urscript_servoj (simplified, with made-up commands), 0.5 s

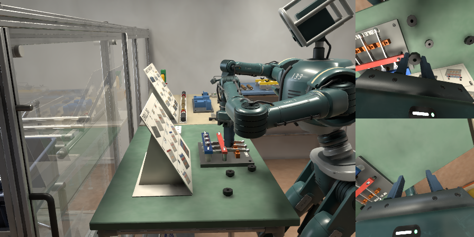R joints 100 96 -89 127 -85 99 57, 301 -400 135, 0 -1 -100, -42 -91 1, 56. L joints 84 26 -79 117 89 -101 62, 353 54 112, 0 1 -100, 47 88 1, 30. Torso joints 369. Base. Camera 505 1224 493, 3 -97 -24, -100 -2 -4
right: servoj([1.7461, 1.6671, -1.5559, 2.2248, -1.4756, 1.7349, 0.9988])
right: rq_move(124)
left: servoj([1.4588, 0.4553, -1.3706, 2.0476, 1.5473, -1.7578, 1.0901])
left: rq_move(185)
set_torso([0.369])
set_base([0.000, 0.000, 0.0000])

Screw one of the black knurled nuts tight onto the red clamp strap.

right: servoj([1.7457, 1.6674, -1.5563, 2.2252, -1.4754, 1.7338, 0.9991])
left: servoj([1.4568, 0.2758, -1.4016, 1.8891, 1.5023, -1.7300, 1.3096])
left: rq_move(255)
